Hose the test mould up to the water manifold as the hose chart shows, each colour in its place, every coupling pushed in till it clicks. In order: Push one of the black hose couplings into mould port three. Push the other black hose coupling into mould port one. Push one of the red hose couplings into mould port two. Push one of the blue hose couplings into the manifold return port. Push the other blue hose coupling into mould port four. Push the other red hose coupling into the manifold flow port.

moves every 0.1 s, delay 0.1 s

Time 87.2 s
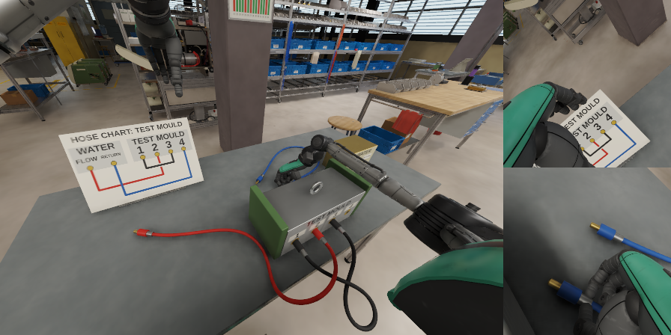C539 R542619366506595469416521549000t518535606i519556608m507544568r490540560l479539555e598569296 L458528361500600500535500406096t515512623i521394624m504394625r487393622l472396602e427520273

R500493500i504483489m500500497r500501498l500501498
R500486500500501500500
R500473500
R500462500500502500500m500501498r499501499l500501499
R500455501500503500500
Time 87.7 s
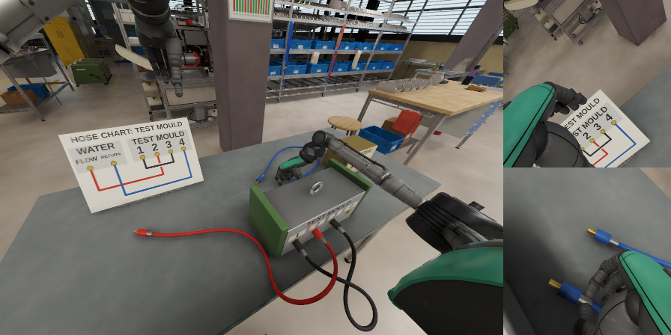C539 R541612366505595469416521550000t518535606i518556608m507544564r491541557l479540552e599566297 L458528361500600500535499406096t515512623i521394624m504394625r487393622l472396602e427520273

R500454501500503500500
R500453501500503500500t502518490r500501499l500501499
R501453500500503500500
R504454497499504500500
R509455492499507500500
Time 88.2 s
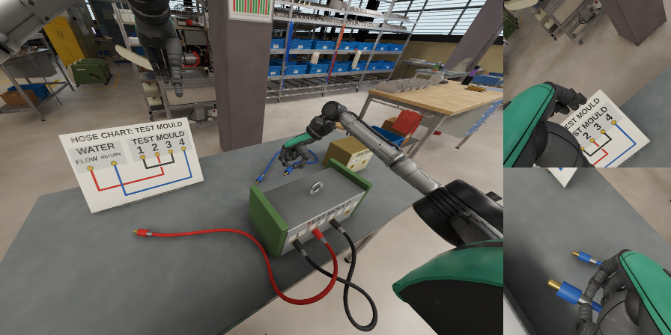C539 R542590366503595469419521555001t518535606i518556609m507545563r490543556l478542551e600561299 L458528361500600500535499406096t515512623i521394624m504394625r487393622l472396602e427520273

R520458482500512501500e526479483
R530464473500516501500e540470468
R534476469500517501500e544464457
R532486470500516501500
R529492472500515501500
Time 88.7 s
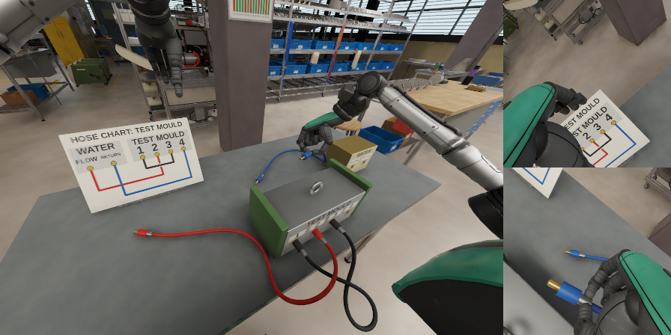C538 R554571355495595470435519573001t518535606i518556609m507545563r490543556l478542551e618544283 L458528361500600500535499406096t515512623i521394624m504394625r487393622l472396602e427520273

R532496471501516501500e522421437
R539501469502519502500e512435431
R547505468503523504500e504453428
R554509470504524504500
R559510479505525503500
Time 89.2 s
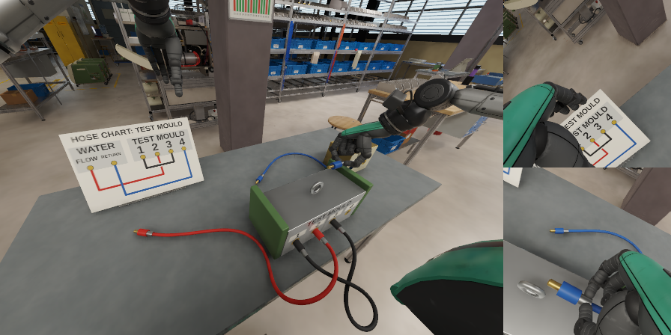C539 R573571340482596478462514591000t518535606i518556609m507545563r490543556l478542551e624513248 L458528361500600499535499406096t515512623i521394624m504394625r487393622l472396602e428520273

R561508492506526502500
R559506506508527502500
R555504519509527501500
R551507528510527501500
R545515533511526500500
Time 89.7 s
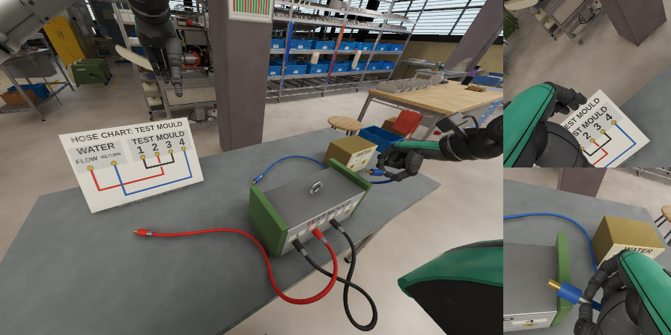C539 R602574342472596502507500600000t518535606i518556609m507545563r490543556l478542551e621508236 L458528361500600500535500406096t515512623i521394624m504394625r487393622l472396602e427520274

R536521531510522499500
R523520523507515498500e490477532
R514517516505510498500e488479531
R509516511503508499500e489484529
R509517510502507500500e504508514
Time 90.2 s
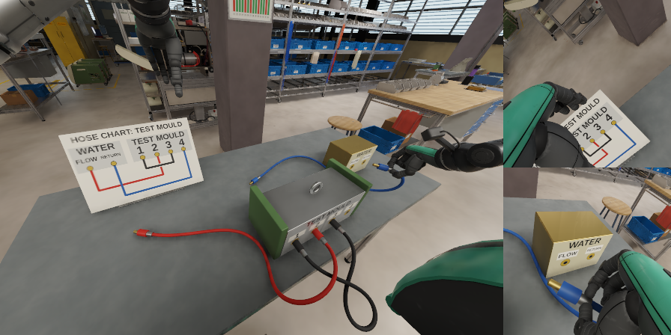C539 R617584355478595523537486592000t518535606i518556609m507545563r490543556l478542551e616499250 L458528361500600500535500406096t515512623i521394624m504394625r487393622l472396602e427520273

R511517513503508500500e517531502
R520523522503513499500e524550504
R528531531502519499500e521556517
R533528540501524499500
R536519544501526498500
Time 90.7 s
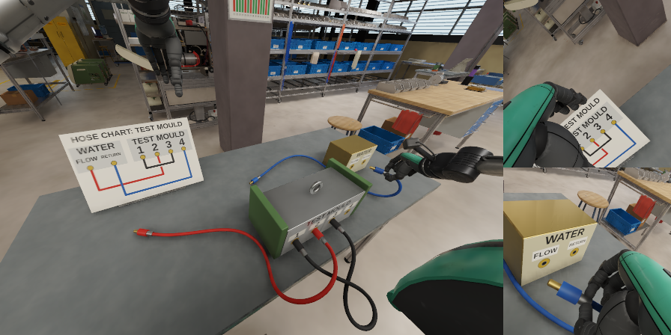C538 R627596367484594531557483580000t518535606i518556609m507545563r490543556l478542551e625520258 L458528361500600500535500406096t515512623i521394624m504394625r487393622l472396602e427520274

R535511543501527498500
R531509539501526498500
R519514528501520499500
R508521516501514498500
R501521507501509498500
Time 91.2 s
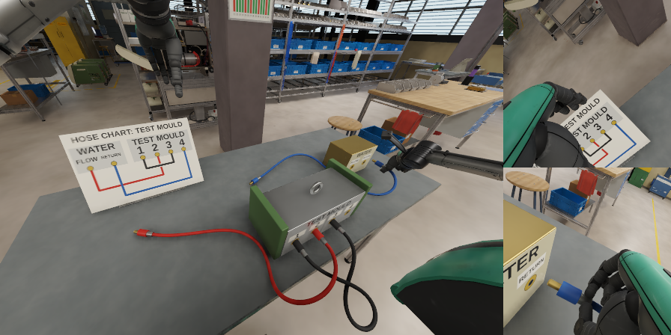C539 R642604385499593536584481551000t518535606i518556609m507545563r490543556l478542551e622538274 L458528361500600500535500406096t515512623i521394624m504394625r487393622l472396602e427520273

R498516503
R498508501500502499500
hold
hold
hold
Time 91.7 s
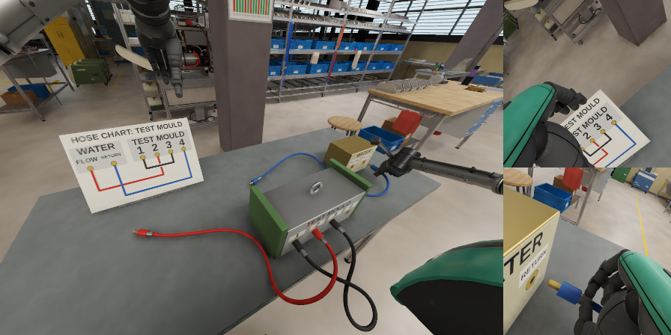C538 R642609386503593536586479546000t518535606i518556609m507545563r490543556l478542551e621541277 L458528361500600500535500406096t515512623i521394624m504394625r487393622l472396602e427520273

R498499501499500499500
R496498503497499498500
R494497504496499498500
R494497504496499498500
R496498502497499498500
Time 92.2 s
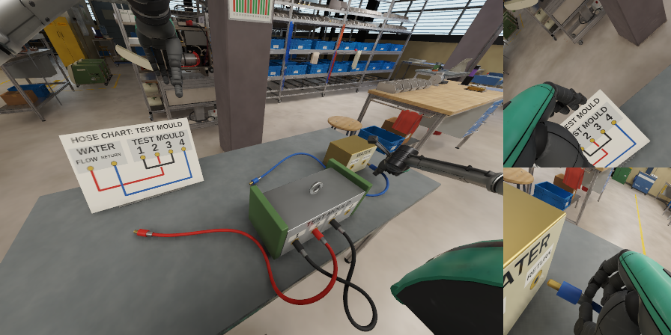C538 R640609387505595532586479547000t518535606i518556609m507545563r490543556l478542551e620542279 L458528361500600500535500406096t515512623i521394624m504394625r487393622l472396602e427520273

hold
hold
R499500502
R497501505
R496500506
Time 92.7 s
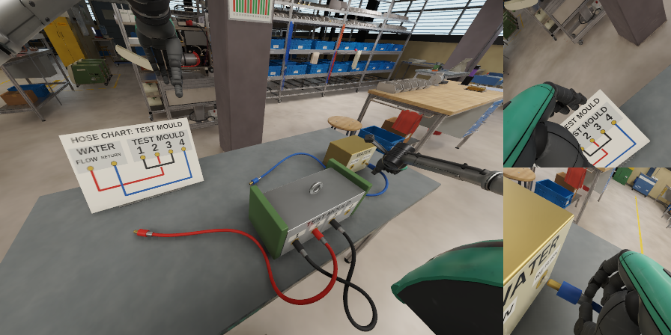C538 R639609388506595530585479549000t518535606i518556609m507545563r490543556l478542551e619543280 L458528361500600500535500406096t515512623i521394624m504394625r487393622l472396602e427520274

R497500506
R497499505
R497499504
R498499503
hold
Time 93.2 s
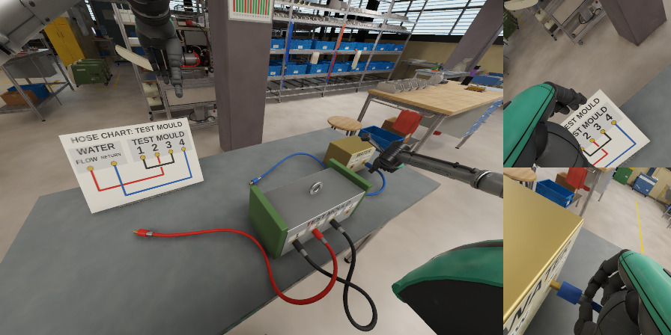C538 R638609391506595530585479548000t517535606i518556609m507545563r490543556l478542551e618545282 L458528361500600500535500406096t515512623i521394624m504394625r487393622l472396602e427520274

hold
R495500508
R491500514
R489500516
R489500514
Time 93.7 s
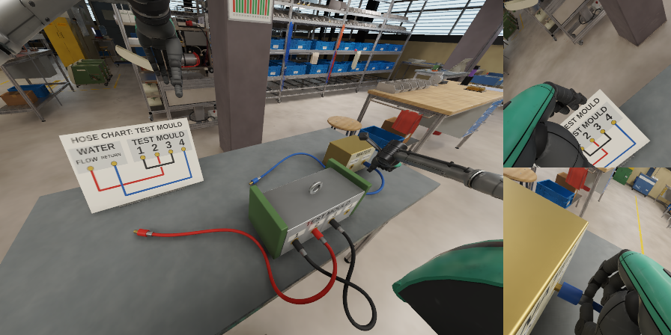C538 R637609393506595530585479548000t515535606i518557609m507545563r490543556l478542551e616547285 L458528361500600500535500406096t515512623i521394624m504394625r487393622l472396602e427520274

R489500513
R489500512
R488500512
R487500513
R488500513
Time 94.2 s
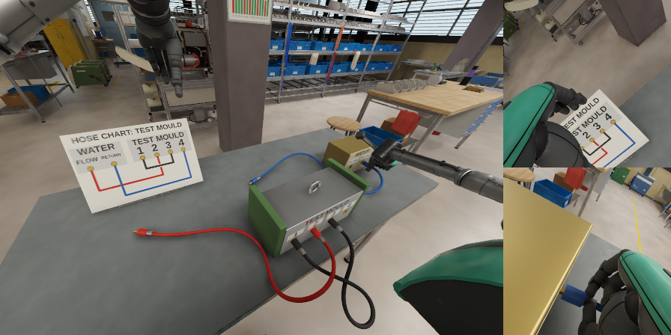C538 R636609395507595530586479547000t513536606i518557609m507545563r490543556l478542551e615548286 L458528361500600500535500406096t515512623i521394624m504394625r487393622l472396602e427520275

R489500513
R491500511
R492500508
R494500505
R495500503
R495500503
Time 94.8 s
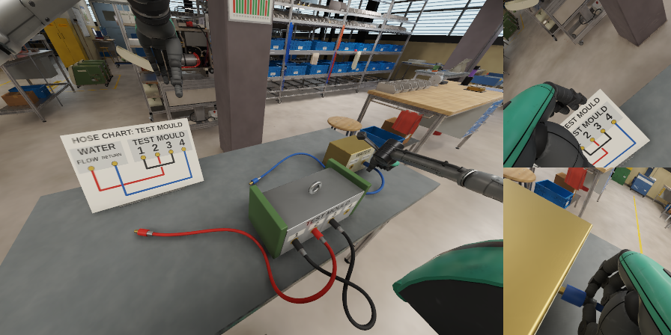C538 R637609394507595530585479548000t514536606i518557609m507545563r490543556l478542551e616547284 L458528361500600500535500406096t515512623i521394624m504394625r487393622l472396602e427520274

hold
hold
R492500506
R489500508
R487500509
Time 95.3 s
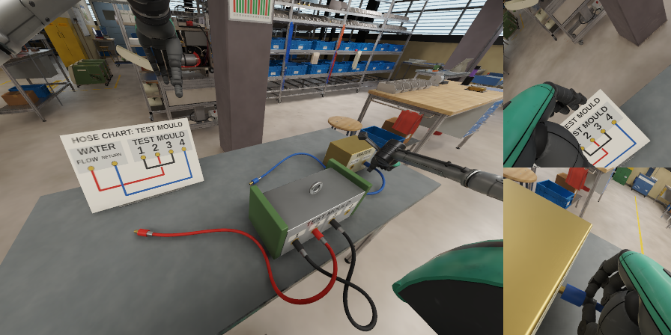C538 R637609394507595530585479548000t514536606i518557609m507545563r490543556l478542551e616547285 L458528361500600500535500406096t515512623i521394624m504394625r487393622l472396602e427520274

R486500510
hold
R488500509
hold
hold
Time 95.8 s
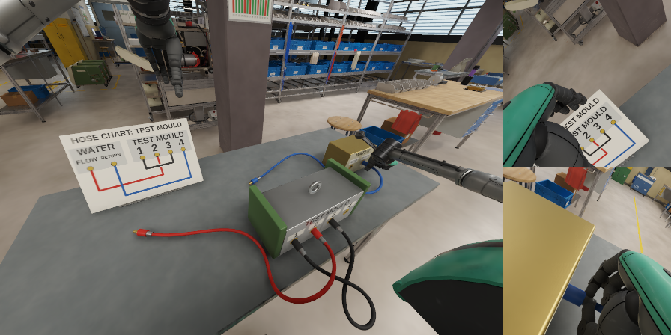C538 R635609395507595530586479547000t514536606i518557609m507545563r490543556l478542551e615548286 L458528361500600500535500406096t515512623i521394624m504394625r487393622l472396602e427520274

R492501506
R494501504
R496500501
R498500499
R498500499
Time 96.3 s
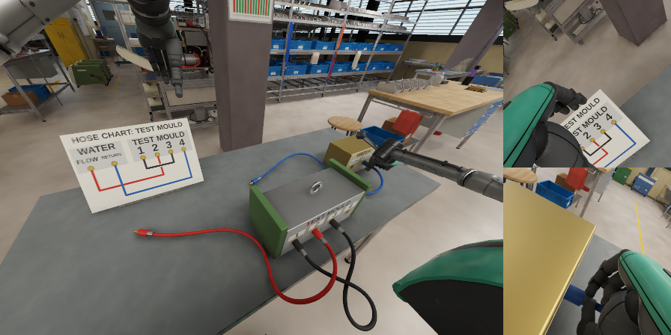C538 R636609394506595530585479548000t515536606i518557609m507545563r490543556l478542551e616547284 L458528361500600500535500406096t515512623i521394624m504394625r487393622l472396602e427520274

hold
R497500500
hold
Rt504516491
R499500501t503511494i503488492m500500503r500499502l500499501
R500500501t502501499i500500497m499499506r500498506l501498505
R500500501t502493501i499508499m499499510r500497506l500499506
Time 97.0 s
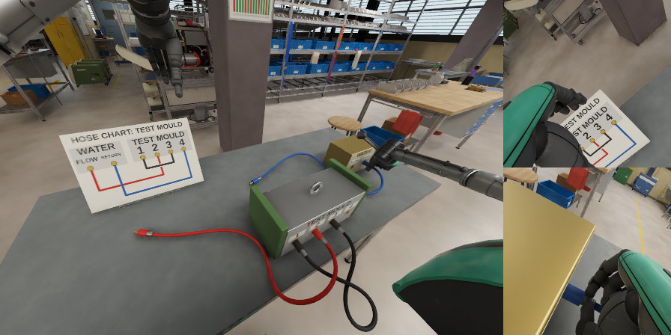C538 R636609394506595530585479548000t516535606i518557609m507544565r490542557l478541551e617547284 L458528361500600500535500406096t515512623i521394624m504394625r487393622l472396602e427520273

Rt502492501i499510499r500499507l501498507
Rt501492501i499509500m500500505
Rt500497500i500503500r500501503
Rt499500500
Rt500501500i500499500r500500501
Rt500501500
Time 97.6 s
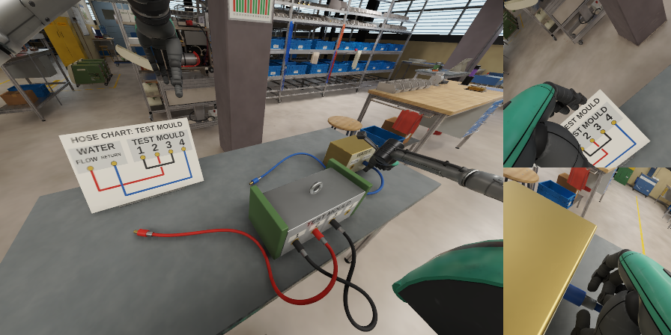C538 R636609394506595530585479549013t517527607i518567608m506543574r490540566l479539559e617547284 L458528361500600500535500406096t515512623i521394624m504394625r487393622l472396602e427520273

R501500499
hold
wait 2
R500493499
R500485497500499500500
R498474494500496501500
